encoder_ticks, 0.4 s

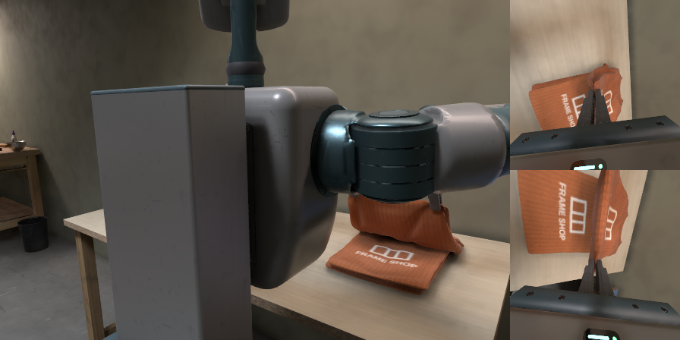R joints 96 42 -95 124 -118 83 -5, 624 -176 209, 51 0 -86, 86 -1 51, 6. L joints 103 24 -103 118 66 -80 8, 624 55 209, 50 0 -87, 87 0 50, 5. Torso joints 707. Base. Camera -419 -406 503, 76 62 -19, 63 -77 -3
3138,2530,964,3463,709,2987,1990,6,3216,2321,873,3386,2798,1133,2134,5,707,0,0,2048

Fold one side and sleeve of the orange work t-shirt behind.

3104,2539,949,3517,662,2999,2038,5,3187,2317,858,3436,2755,1117,2194,1,707,0,0,2048
